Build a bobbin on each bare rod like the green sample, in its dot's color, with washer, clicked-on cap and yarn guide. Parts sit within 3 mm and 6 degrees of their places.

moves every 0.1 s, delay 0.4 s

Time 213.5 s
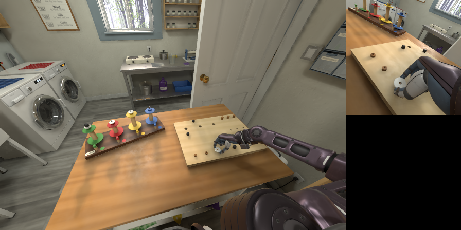C539 R558625335470594482443497582014t513520605i512555606m506537555r492533550l482533545e607563266 E468539

R458483525500502500500e491492537
R452485528e488491542
R449486530500502500500e483494546
R448486530500502500500
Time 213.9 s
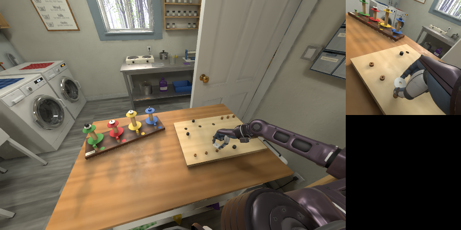C539 R552617339470594483443497582014t513520605i512555606m506537554r492534548l482534544e606560270 E468539

R449486530500503500500
R450486530
R450487529500502500500
R449487529501502500500
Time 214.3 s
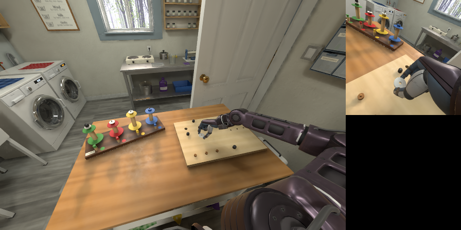C539 R533611351470594483445498584014t513520605i512555606m506538553r492534548l482534544e600557288 E468539

R450488529501503500500
R450487529
R450487529500502500500
R450486529500502500500e453491530
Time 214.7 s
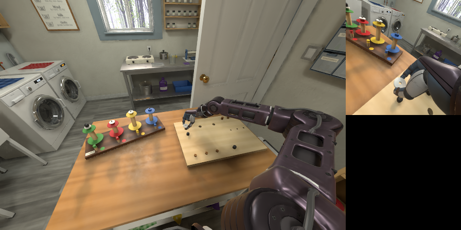C539 R513606363470594483448498585014t513520605i512555606m506538553r492534548l482534544e587554306 E468539

R450486529501503500500e452491526
R451486529e449493523
R451488529501503500500e445496520
R457491526e448497515
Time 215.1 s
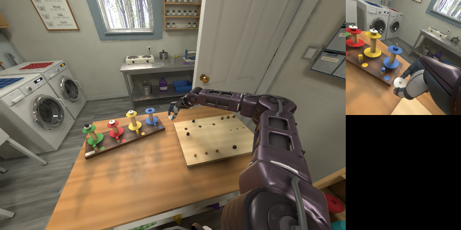C539 R493601375469594484450499587014t513520605i512555606m506538553r492534548l482534544e570551320 E468539

R465492521e456499510
R475496514501501500500e467502506
R482501510
R489504506
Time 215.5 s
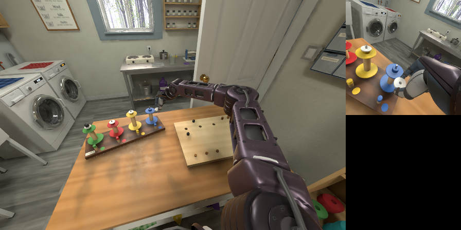C539 R473596387469594485453498588014t513520605i512555606m506538553r492534548l482534544e548548328 E468539

R495504502
hold
R500500499
R500500499500501500500
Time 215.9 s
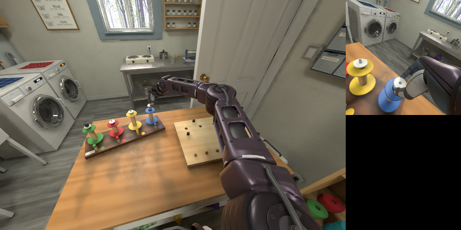C539 R465596392469594486454498589014t513520605i512555606m506538553r492534548l482534544e537549329 E468539

hold
hold
hold
hold
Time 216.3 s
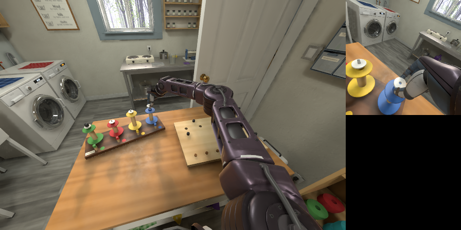C539 R465597392469594486454498589014t513520605i512555606m506538553r492534548l482534544e537550330 E468539

R501498498
R501498497
hold
hold
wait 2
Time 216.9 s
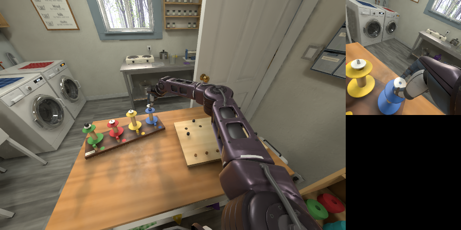C539 R465597392469594486454498589014t513520605i512555606m506538553r492534548l482534544e537550329 E468539

R500501498
R500502498
R500502499
R500502499
R500502499
R500502498
R500502498
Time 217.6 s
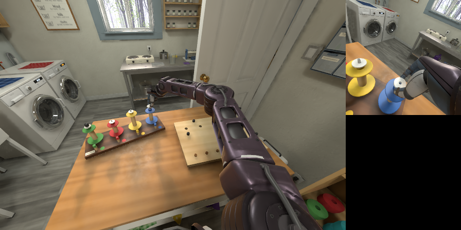C539 R465597392469594486454498589014t513520605i512555606m506538553r492534548l482534544e537550330 E468539

R500503498
R500499498
hold
R500497499
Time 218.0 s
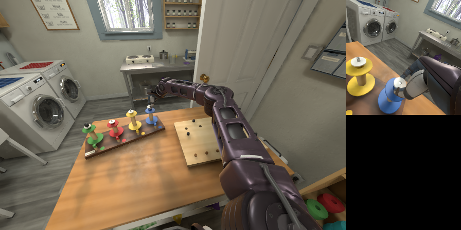C539 R466598392469594486454498589014t513520605i512555606m506538553r492534548l482534544e537551330 E468539

hold
hold
hold
hold
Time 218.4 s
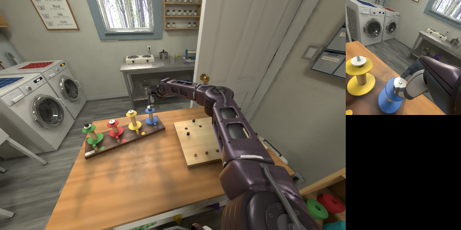C539 R466599391469594486454498589014t513520605i512555606m506538553r492534548l482534544e538551329 E468539

R500497498
R500496498
R500496499
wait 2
R499499498
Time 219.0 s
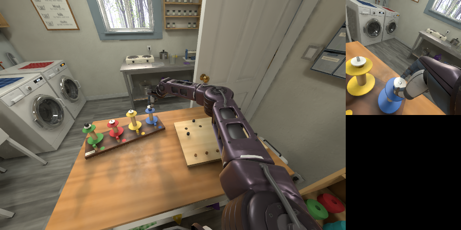C539 R466598392469594486454498589014t513520605i512555606m506537553r492534548l482534544e538551329 E468539

hold
hold
R499501498501500500500
R499502498
R500502498
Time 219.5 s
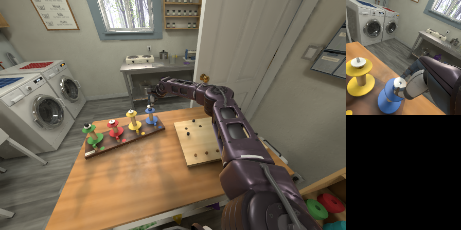C539 R466598392469594486454498589014t513520605i512555606m506537553r492534548l482534544e537550330 E468539

R500502499
R500502499
R499503499
R499503498
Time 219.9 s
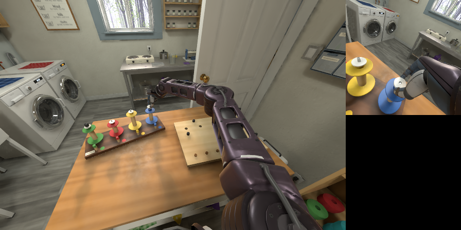C539 R465598392469594487454497589014t513520605i512555606m506537553r492534548l482534544e538551330 E468539

R500504498
R500504498
R500503499
hold
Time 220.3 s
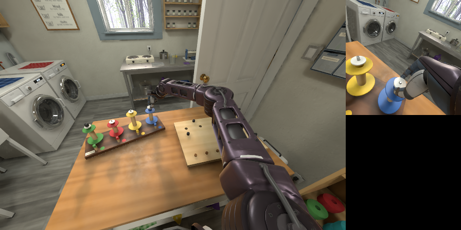C539 R465600392469594487454497589014t513520605i512555606m506537553r492534548l482534544e537552330 E468539

hold
hold
Rt500505499i501494499
Rt500501500i500499500
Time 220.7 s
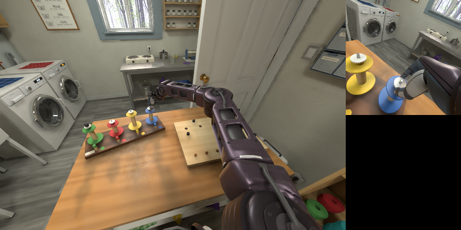C539 R465601392469594487454497589014t513520605i512555606m506537553r492534548l482534544e537552330 E468539

Rt500498500i500502500
Rt500496500i500504500
Rt500493499i500509499m500500502r500500502l500500501
Rt500495499i500507499m500500505l500500503
Rt500499500i500504499m500499506r500499505l500499502
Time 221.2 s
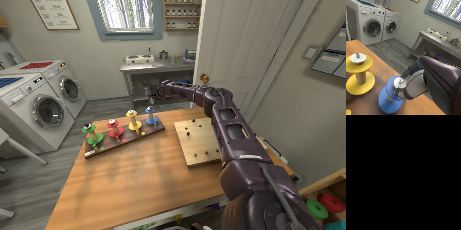C539 R465601392469594487454497589016t513519605i512557606m506537553r492534548l482534544e537552330 E468539

Rt500502500i501500500m500499506r500500503l500499505
R504497500499499500500t500500501i500502500r500500502
R513492505498499500500t500499500i500502500m500500503r500500502
R525492507498499499500t500503500i500497500r500500503
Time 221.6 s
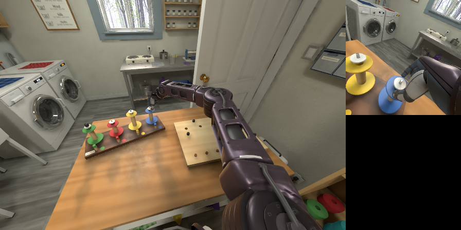C539 R465601392469594487454497589025t512513604i512564605m506537556r492534550l482534545e537552330 E468539

R538498506500500498500t501509499i501492499m500500499r500500501l501500500
R547507502501500497500t500505500i500495500m500500501r500500502l501500501
R554513499502500496500t500504500i500497500m499500500
R556516497502500496500t500507499i500494499m500500499r500500499l500501499e540504491
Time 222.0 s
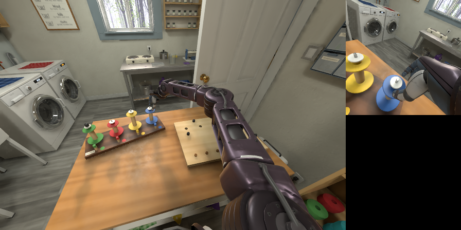C539 R471599394469594485453499588024t512514605i513565605m506536562r492534554l482533549e539552329 E468539

R555517497502500496500t500499500i499500500m500500501r500500501l500501500e537503488
R555518497502500496500i500501500m500500501
R555518496502499496500r500500501l500500501
R555519496502500496500
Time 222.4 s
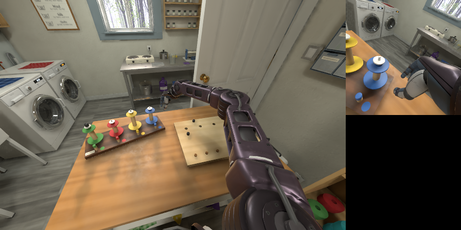C539 R491604394474596487454499589014t513521604i513558605m505536562r492534555l482533550e554554326 E468539

R555518497502500496500
R553518497502500496500
R548517497502500497500
R539516497501500497500
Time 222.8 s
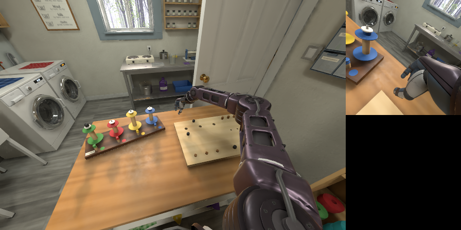C539 R511611394478597489453499588016t513519604i513559605m505536562r492534556l482533550e564556323 E468539

R529514498501500498500
R517511498
R507507499
R501503499
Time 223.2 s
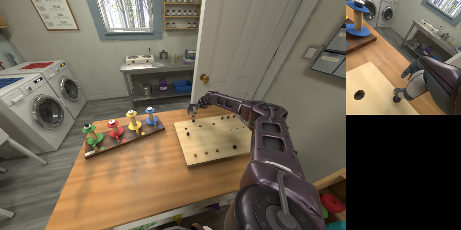C539 R531618393482598492453499588017t513519604i513559605m505536562r492534556l482533550e574559317 E468539

hold
hold
hold
hold
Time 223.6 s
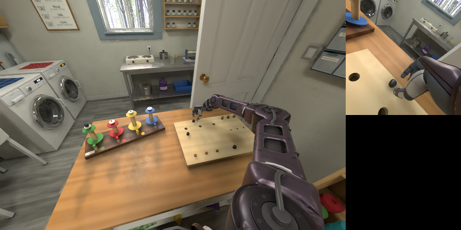C539 R538622393484598492453499588017t513519604i513559605m505536562r492534556l482533550e576561315 E468539

hold
R498499499
hold
hold
R499499499
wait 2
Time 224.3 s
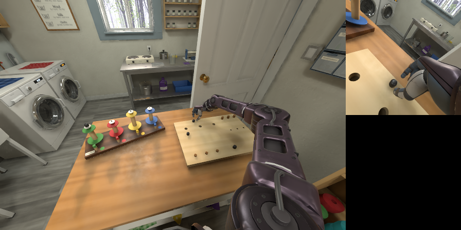C539 R538623393484598492453499588017t513519604i513559605m505536562r492534556l482533550e576561315 E468539

R495503497
R492507495500500499500t500505500i500496500
R492510494
R496509496t500505500
R498506498t500504500i500496500
R499503499t500504500i500496500
Rt500504500i500496500
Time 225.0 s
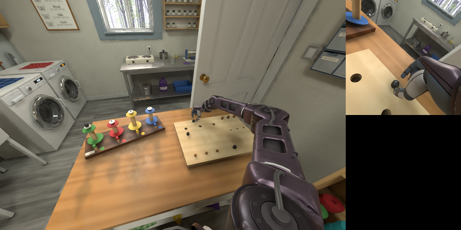C539 R536624392485598492453500588014t513521605i513558605m505536562r492534556l482533550e575562315 E468539

Rt500502500
Rt500504499i500496499m500500499l500500499
R500500499t500507498i501493498m500500497r500500497l500500498
hold
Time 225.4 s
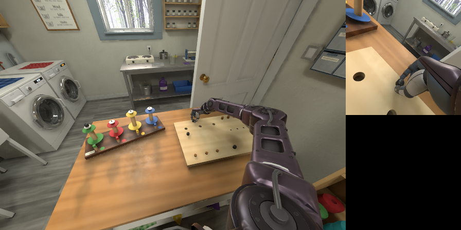C539 R535627391485598492453500588007t513525605i513554605m505536562r492534556l482533550e575562316 E468539

Rt500508498i501492498m500500497l501500498
R499500499m500500497r500500498l501500498
Rr500500498
Rm500500497r500500498l500500498
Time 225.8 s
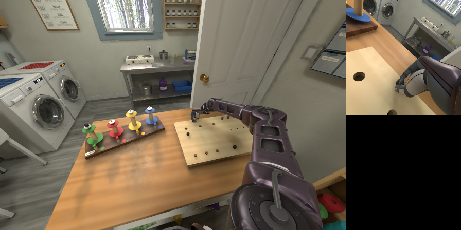C539 R535627391485598492453500588006t513526605i513553605m505536561r492534555l482533549e575562316 E468539

hold
Rm500500497r500501498l500500498
R496496499
R491489499e499494502
R480481499e497489503
R468475499t501508498m500501500r499501499l500501499
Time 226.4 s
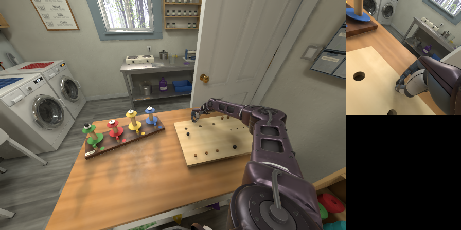C539 R535627391485598492453500588006t513527605i513553605m505537556r492534550l482533546e575563316 E468539

R457474498
R452475498
R449475498
R449476498
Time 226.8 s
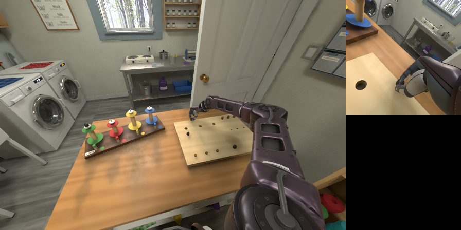C539 R530622391485598492453500588006t513527605i513553605m505537554r492534549l482533545e574560316 E468539

R448476499
R448476499e469488513
R449476499e467485512
R450476498
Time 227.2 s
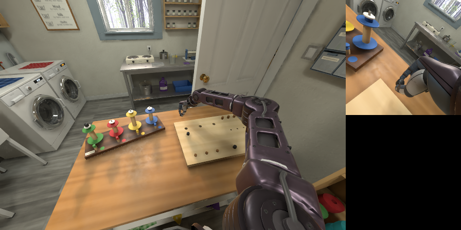C539 R509611391485599492453500588006t513527605i513553605m505537554r491535549l482534544e566555322 E468539

R450477498
R450477498
R456481498
R465485498
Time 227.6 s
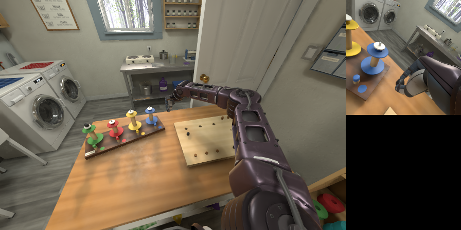C539 R488602391485599492453500588006t513527605i513553605m505537554r491535549l482534544e553549327 E468539

R474491499
R481497499
R487501498
R494503498
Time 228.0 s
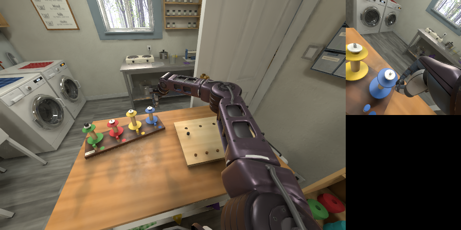C539 R471594391485599492453500588006t513527605i513553605m505537554r491535549l482534544e539547329 E468539

hold
R501501499
hold
hold
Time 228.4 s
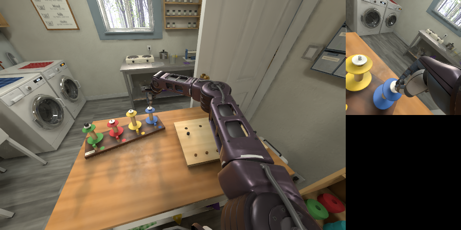C539 R465594391485598492453500588006t513527605i513553605m505537554r491535549l482534544e534547329 E468539

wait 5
R501500498
R501502498
R500504498
R499504499
R499504499
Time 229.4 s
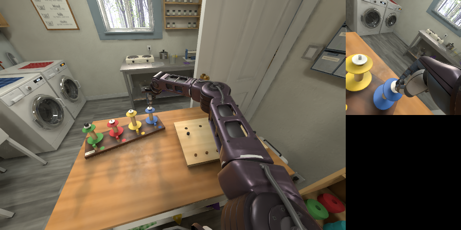C539 R465594391485598492453500588006t513527605i513553605m505537554r491535549l482534544e534547329 E468539

R500504499
hold
R500500498
hold
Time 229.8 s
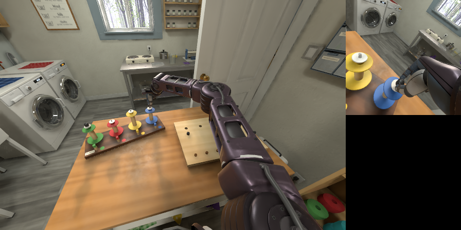C539 R465596391485598492453500588006t513527605i513553605m505537554r491535549l482534544e534548330 E468539

hold
hold
R500500499t501515495i503485495
R500502499t503525489i505475488
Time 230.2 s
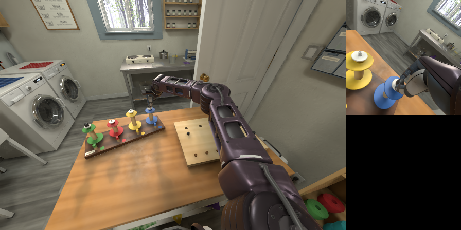C539 R466597391485598492453500588006t513527605i513553605m505537554r491535549l482534544e534548330 E468539

R499504498t503531485i506470484
R499506498m500500499r500501499
R500508499l500501499
R500510499
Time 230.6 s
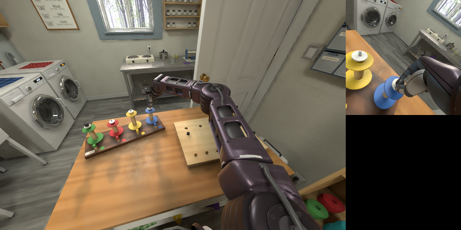C539 R466598391485598492453500588005t513528604i514552605m505537554r491535549l482534544e534549330 E468539

R500512499499500499500m500500499r500500499
R500512499
R500510499
R500507499
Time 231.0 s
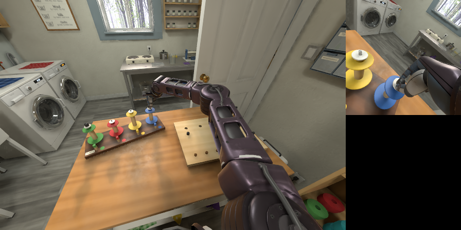C539 R465598392484598493453499588003t513529604i513551605m505537553r491536548l482535543e534550330 E468539

R500503499e501497499
R500499499e501495499
R500499499
hold
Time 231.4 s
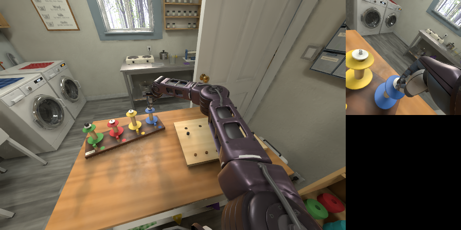C539 R465599392484598493453499588003t513529604i513551605m505537553r491536547l482535543e534550330 E468539

hold
Rt502516494i503484494
Rt501500500i500499500
Rt500498500i500502500
